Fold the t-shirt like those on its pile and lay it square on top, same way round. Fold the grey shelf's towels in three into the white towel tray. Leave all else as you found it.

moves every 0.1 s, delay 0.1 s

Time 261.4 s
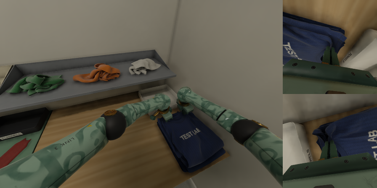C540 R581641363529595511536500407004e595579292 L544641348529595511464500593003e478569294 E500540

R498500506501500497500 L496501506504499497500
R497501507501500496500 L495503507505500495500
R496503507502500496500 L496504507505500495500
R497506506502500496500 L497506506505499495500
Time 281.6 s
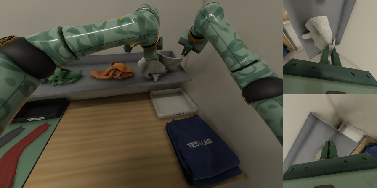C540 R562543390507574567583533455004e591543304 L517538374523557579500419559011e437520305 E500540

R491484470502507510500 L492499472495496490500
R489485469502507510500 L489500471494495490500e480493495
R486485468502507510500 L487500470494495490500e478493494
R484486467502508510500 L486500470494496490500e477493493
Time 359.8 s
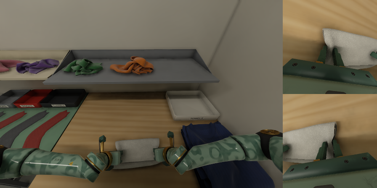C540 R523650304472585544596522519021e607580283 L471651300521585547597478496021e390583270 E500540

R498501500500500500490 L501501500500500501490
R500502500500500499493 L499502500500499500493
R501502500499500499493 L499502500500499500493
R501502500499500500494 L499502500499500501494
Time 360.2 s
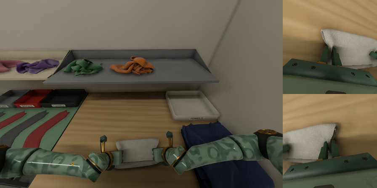C540 R522650304472585544596522519012e606580283 L471650300521585548597478496013e390584271 E500540

R501502501500500500494 L499502501499500501494
R501502500500500499494 L499502501500500501494
hold
hold
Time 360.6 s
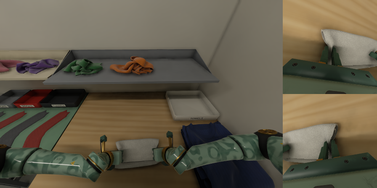C540 R522650304472585544596522519011e606580283 L472650300521585548597478496012e390584271 E500540

hold
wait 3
R501498502 L498499501
R501494503 L498494502
R501489504 L499489504
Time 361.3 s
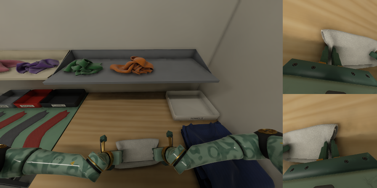C540 R522649304472586543596522519010e606580283 L472649300521585548597478496011e390584271 E500540

R501485504 L499486505
R501483504 L499484504
R501484504 L499483504
R501487503 L499487503
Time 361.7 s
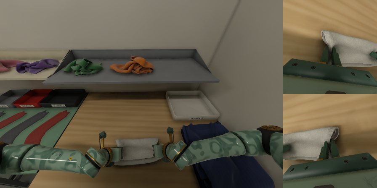C540 R522643306472586543596521519010e607577285 L472643302521585548598478496011e390582272 E500540

R501491503 L499491502
L499495501
R501498500
hold
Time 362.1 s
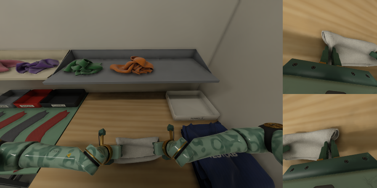C540 R522640306472586543596522519010e608575285 L472640303521585548598478496011e389580273 E500540

hold
hold
R505492507501501498500 L503491506501500500500
R509483515502503497500 L506483514502500500500
R512476522503504496500 L510476522503500501500
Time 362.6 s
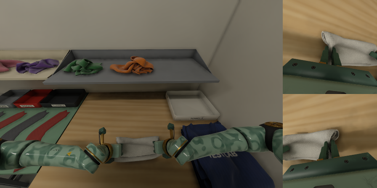C540 R523638308473586544596521518010e608574286 L472639304521585548597478496011e390579274 E500540

R514473527503505495500 L512472526504500501500
R516474531503505494500 L514473529504500501500
R516478531504505494500 L515478529504500501500
R517485531504505494500 L516484529504500501500
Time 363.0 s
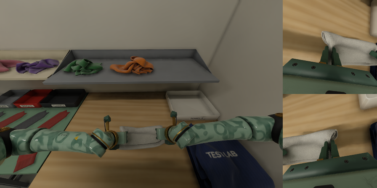C540 R528628318481585549598514513009e609566289 L477629314521583552598479495011e394576281 E500540

R518491533503504494500 L516489530503499501500
R518495533503504494500 L516493530503499500500
R519496533504504494500 L517494530503499500500
R519497534503504494500 L518495530
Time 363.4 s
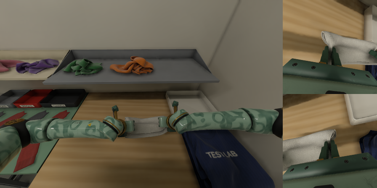C540 R536623334492584554600505507009e609561290 L485624328520580556598479495011e402574288 E500540

R520497535503504494500 L518495530502499501500
R520496535503504494500 L519496531503499501500
R520497535504504494500e494493506 L519496531503499500500
R521497536504504494500 L519496532502499500500
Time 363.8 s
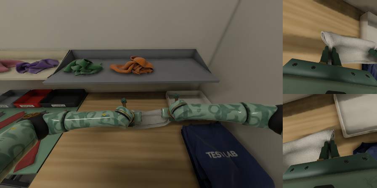C540 R543622347501582557600498502009e608559292 L492622340519579558598480496011e412574294 E500540

R522497537503503494500 L520496532502499500500
R522498538503503494500 L521497532503499501500
R522498538504504494500 L521497532503499501500
R523498539504504493500 L522497533503499501500
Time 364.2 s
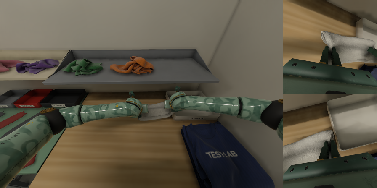C540 R552621365511579561599490496009e606557294 L502622355517577561598481497011e423573299 E500540

R523498538503504494500 L521498532502499500500
R519499531503503495500 L517498526502499500500
R513499522503502496500 L511498518
R508499511 L505498509
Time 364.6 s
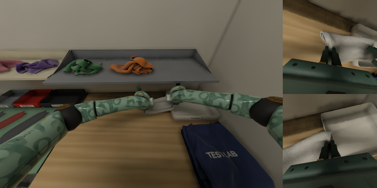C540 R560621379519575563598483491009e601557297 L511621368517576563598480497011e436571302 E500540

hold
hold
hold
hold
R501507493 L498507493
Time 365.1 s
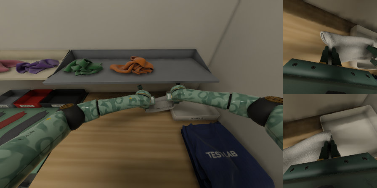C540 R562620381520575564598482490009e600557298 L512621369517575563598480497011e438571302 E500540

R501513487 L498512487
R501510490 L499509490
R502504496 L499503496
hold
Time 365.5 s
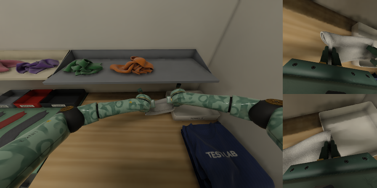C540 R562624378520574564598482490009e601559297 L512624366517575564598480497011e438573301 E500540

L498500499
hold
hold
Re501512496
R500500499e501525492
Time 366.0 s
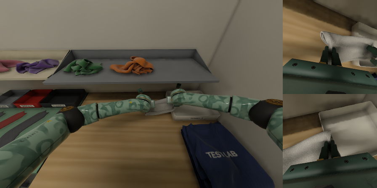C540 R562624378520575564598482490009e601559296 L512624366517575564598480497011e438573301 E500540

R501501499e500531489
Re498532488
Re495533488
Re493533488
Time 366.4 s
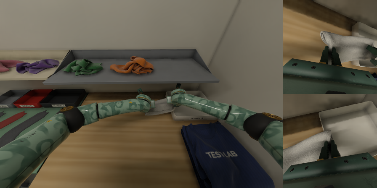C540 R562624378520575563598482491009e601570292 L512624366517575564598480497011e438573301 E500540

Re490532488
Re486531487
Re483530487
R501500499e481529488
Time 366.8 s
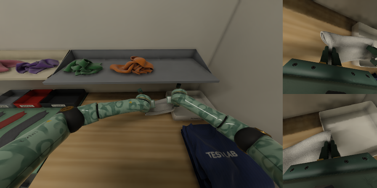C540 R562624378519575564598482491009e597583287 L512624366517575564598480497011e438573301 E500540

Re478528488
Re475527488
Re472524489
Re469522490
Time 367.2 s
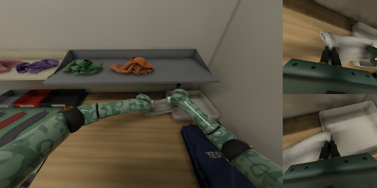C540 R562624378519575564598482491009e588595282 L512624366517575563598480497011e438573301 E500540

Re472517491
R500500499500501499500
hold
hold
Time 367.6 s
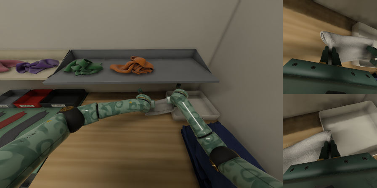C540 R562624378520575563598482490009e578602278 L512624366517575564598480497011e438573301 E500540

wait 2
B500499499
B501492493
B502479482
B504465470
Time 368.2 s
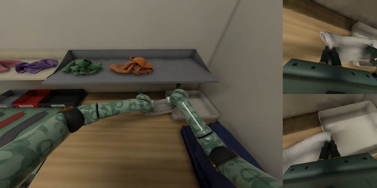C540 R562624378521575563598481490009e579602278 L513624366517575564598480497011e439573301 E500540

R506501501 B504455461
B504451458
B504452459
B504459464
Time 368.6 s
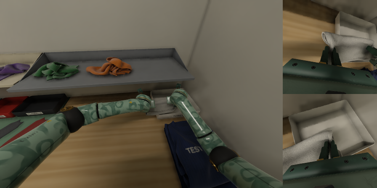C540 R562624378520575563598482490009e581602277 L512624366517575563598480497011e441573302 E500540

B503470474
B502485487
hold
hold
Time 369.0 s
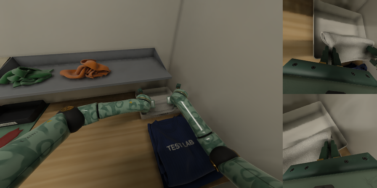C540 R561624378520575563598482490008e576602278 L512624366516575564598481498011e436573301 E500540

hold
hold
hold
hold
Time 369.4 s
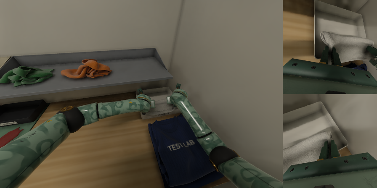C540 R562624378520575563598482490008e578602278 L512624366517575564598480497011e437573301 E500540

hold
hold
hold
R500500507499500500500 L500500507500500500500
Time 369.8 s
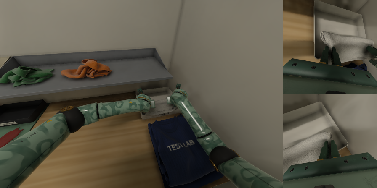C540 R562624378520575563598482490008e578602278 L512624366517575564598480497011e438573301 E500540

R500501515498500499500 L500501514499500500500
R501504521498500499500 L499504520
R501506524498500499500 L499506522499500500500
R501507521497499499500 L499508520498500501500
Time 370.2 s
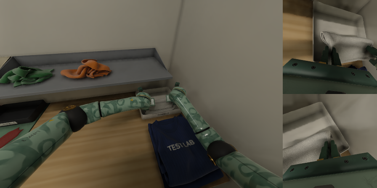C540 R562625383520576561598481491008e576598283 L512625371517576563598480498011e441572302 E500540

R502508517497499498500 L499509517498500501500
R502510513498500499500 L500511512498500501500
R502513509497500499500 L500514508497499501500
R502517506497500499500 L499518506497498501500
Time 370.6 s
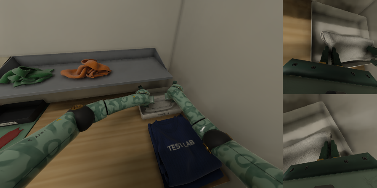C540 R562629391521579558598480493008e573591290 L513630378516578560598480499011e448572301 E500540

R502520506497500499500 L500522505497499501500
R502524505497499499500 L500526504497499501500
R502525503497499500500 L500526503497499501500
R502521501498500500500 L500522501497499501500
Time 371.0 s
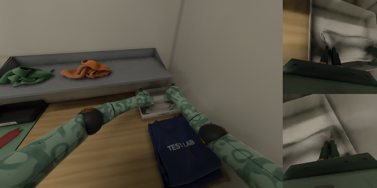C540 R562637393521581555598479495008e569587294 L513638381515581557598481501011e457574299 E500540

R502515500499500499500 L499516500498499501500
R502507500 L498508499
R501502500
hold
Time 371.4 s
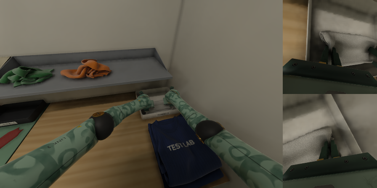C540 R562646394520583552598478496008e566585296 L513646381514583554598482503011e466575296 E500540

hold
R501500500500500500532 L499500500500500501529
hold
hold
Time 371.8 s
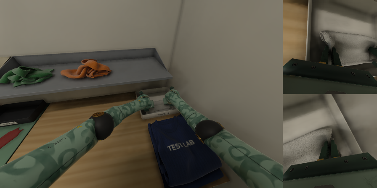C540 R562646394520583552598478497008e566585296 L513646381514583555598482503011e467575296 E500540

R500499500
hold
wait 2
R500496499 L500495499
R500491498501500500500 L499491497501500500500
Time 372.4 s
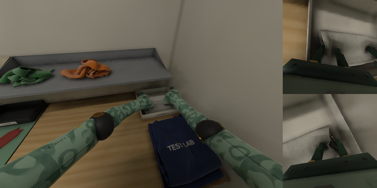C540 R563646394520583552598478496040e566585296 L513646381513583555598482503040e467575296 E500540

R501487496502500500500 L498487496502500500500
R502485495502501500500 L499485495502500499500
R502484496502500500500 L499483494502501499500
R502484496502500500500 L499484495502501500500
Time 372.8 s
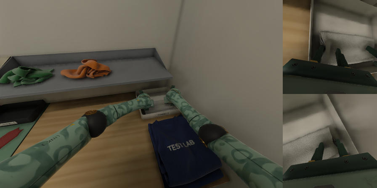C540 R563641393520582554598478496040e570588293 L512641380513582556598482503040e458575299 E500540

R501487497502500500500 L499487496502500500500
R501491498 L500491497
R501495499 L500495498
R500498499
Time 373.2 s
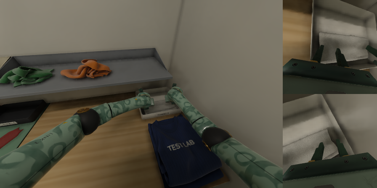C540 R564636392520580556598478495040e573590291 L512636378514580558598482502040e452574300 E500540

hold
hold
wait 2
R498490490501500500504 L500491491501500500496e488496503
R497480480503500500500 L499481482502500500500
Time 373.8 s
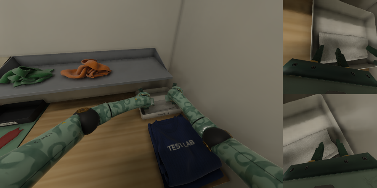C540 R564635391520580556598478495040e573590291 L512636378514580558598482502040e452574300 E500540

R496473473504500500500 L498473474503500500500
R495471470504500501500 L497470469503500500500
R495475473504500501500e503517480 L496472469502497499500
R496480479503500501500 L494475470500494497500
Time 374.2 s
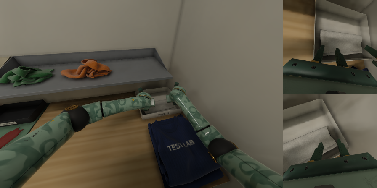C540 R562627383520578560598479495044e578598282 L512627370514578561598482501036e440572302 E500540

R494485483502500501500 L493478470498491494500
R494487484502500501500 L492481469496488493500
R493489485502500502500 L491484469495486492500
R494490487 L490485468495485491500
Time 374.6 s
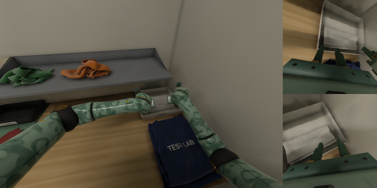C540 R560619374518576563598481494044e578603277 L509617357513577562596476511036e433572301 E500540

R494491489501500501500 L488486470495485491500
R494492490501499502500 L488486472495486492500
R495494491502499502500 L487486475496486492500
R496495493502500502500 L487485478496486491500
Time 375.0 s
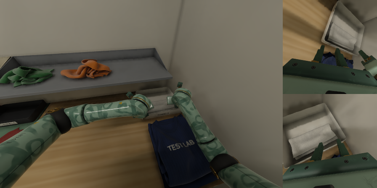C540 R557615368516574565599484494044e577605274 L504610343510580559586464535036e428573300 E500540

R497496495501500502500 L486484483495486491500
R498497497501499501500 L484482488495486491500
L484479493497486491500
L485476495499486491500
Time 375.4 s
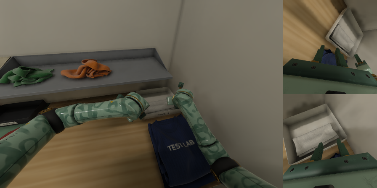C540 R556613366513573567599487495044e578607272 L498603335509582556572456554036e423572299 E500540

L485473497500486490500
L484472497499486490500
L485470497499486490500
L485469497500486490500
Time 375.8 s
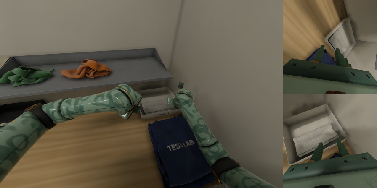C540 R556613366513573567599487495044e578607272 L492592334510582557552447567036e417566299 E500540

L485467497500486490500
L486469497499488491500
L491481499500493495500
L497493500500497498500
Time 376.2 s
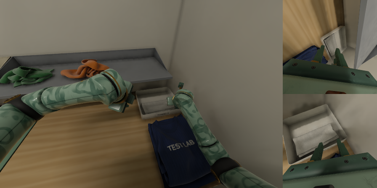C540 R556613366513573567599487495044e578607272 L486579333510580559529441575036e411556300 E500540

L500499500
hold
L499498499500500500500
L493486499500495496500
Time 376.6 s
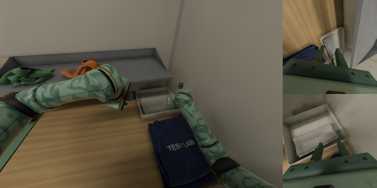C540 R556613366513573567599487495044e578607272 L485577333510580559526441576036e410554300 E500540

L487473498500489492500e490482498
L485468498500487490500
L485469498500487490500
L484470498500486490500
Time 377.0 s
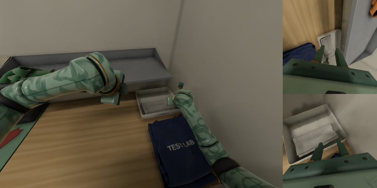C540 R556613366513573567599487495044e578607272 L481569332510579560513439578036e406548299 E500540

L483471498499486490500
L483473500499486491500
L482474502499486492500
L479475507498486492500
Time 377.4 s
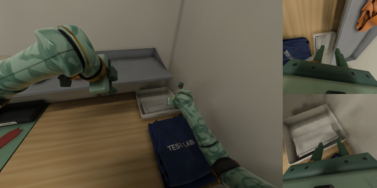C540 R556613366513573567599487495044e578607272 L473555332509578562485439578036e400537295 E500540

L477474512498486492500
L475474518498485492500e490491492
L474474523498485492500
L473476527497485493500
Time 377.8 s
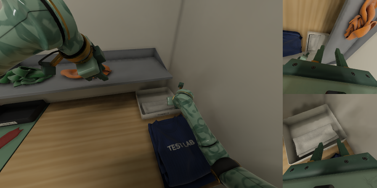C540 R556613366513573567599487495044e578607272 L464544337506579562461445574036e396530291 E500540

L473477530498486493500
L473480532498486492500
L474483533498485492500
L476488533499485493500
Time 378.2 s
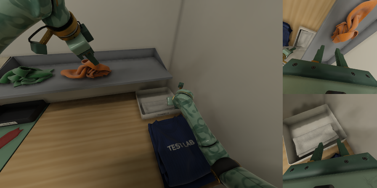C540 R556613366513573567599487495044e578607272 L451535349502581559440454565036e395527290 E500540

L478493532499485493500
L479499532498487494500
L480505533497489495500
L481511534496489496500e517508513
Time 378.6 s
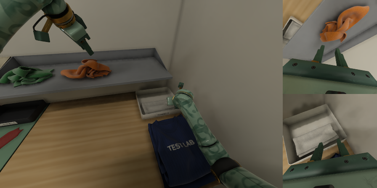C540 R556613366513573567599487495044e578607272 L441532363498583556423463552036e398526292 E500540

L482516535496489497500e520507514
L483521537496490497500e522506514
L484522536497490497500
L488522529498492497500
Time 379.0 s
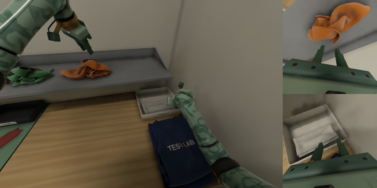C540 R556612366513573567599487495044e578607272 L433538378495587549414472542036e406528297 E500540

L492516521499495498500
L496509511
L500503503500499501500
hold
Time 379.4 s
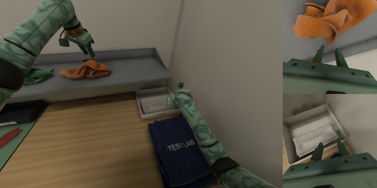C540 R556613365513573567599487495044e578607272 L429545388495589546409476535036e413529301 E500540

hold
L500503503499500500500
L500506506498500500500
L501510509497500500500
